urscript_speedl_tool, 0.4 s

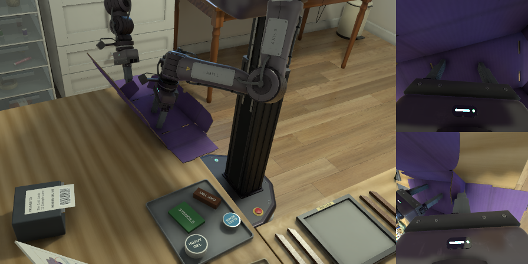R -197 762 1200, 16 85 -50, -57 49 66, 0. L -86 806 1071, -24 97 -7, -27 0 96, 79. Base. Camera 1623, 4 63 78, 100 -7 0

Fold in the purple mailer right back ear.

speedl(in_tool([0.009, -0.095, 0.107, -0.19, 0.17, -0.09]), a=5) # right
rq_move(254) # right
speedl(in_tool([0.000, -0.001, 0.000, 0.00, 0.00, 0.00]), a=5) # left
rq_move(71) # left
set_base([0.000, 0.000, 0.000])
